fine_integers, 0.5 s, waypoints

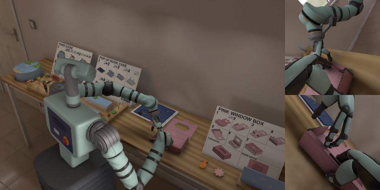R 444 -286 878, 5 1 -100, 95 29 5, 7, tips 13 33 102, 18 53 103, 4 54 104. L 451 -184 921, -6 -2 -100, 20 98 -3, 81, tips 13 10 103, 17 -88 105, 3 -89 105. Base. Camera -462 -1014 2043, 57 60 -56, 72 -69 -1
44426,-28564,87781,18472,25042,610,741,1284,3348,10182,1808,5317,10344,393,5381,10400,45072,-18359,92147,-3076,-30706,401,8060,1253,1006,10299,1736,-8754,10476,344,-8936,10512,0,0,0

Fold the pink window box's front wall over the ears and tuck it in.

44316,-28491,87666,18369,25136,617,0,1382,3645,10083,1808,5020,10345,394,5334,10384,44937,-18398,91016,-3066,-30690,451,8003,1220,1085,10306,1839,-9003,10358,347,-8902,10518,-2,1,0
